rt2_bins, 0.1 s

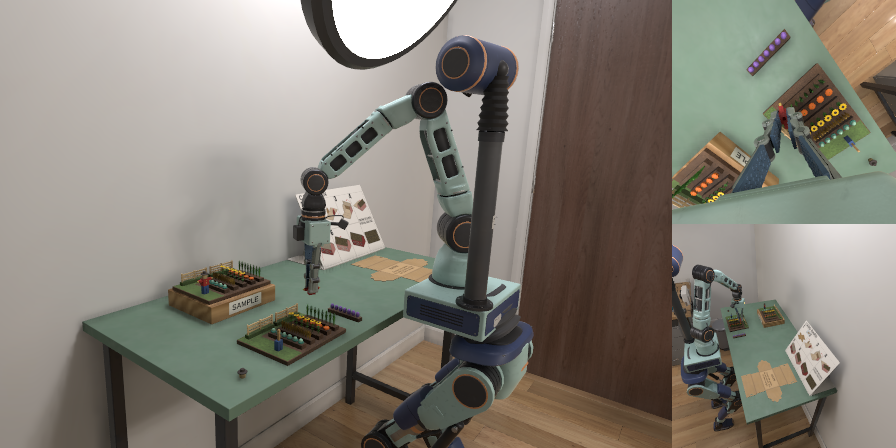R 312 292 113, 1 -1 -100, -90 45 -1, 12. Base. Camera -480 1224 554, 59 -77 -22, -79 -62 3

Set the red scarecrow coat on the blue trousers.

0 122 146 129 128 128 139 255 128 128 128
